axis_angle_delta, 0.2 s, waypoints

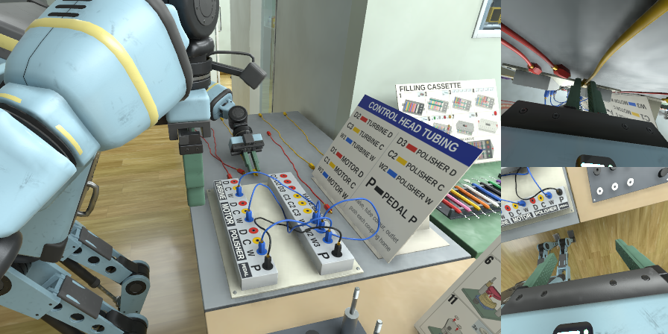R 299 -381 311, 0 0 -100, 0 -100 0, 110. L 517 133 21, 9 -81 -58, 99 12 -1, 14. Base. Camera 287 -776 525, 21 86 -47, 97 -23 1

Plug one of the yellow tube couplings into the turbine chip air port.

right position: 0.0 0.0 0.0
left position: -0.1 -0.5 2.5; rotation: 0.59 0.03 -0.81 6.2; gripper: 0.0
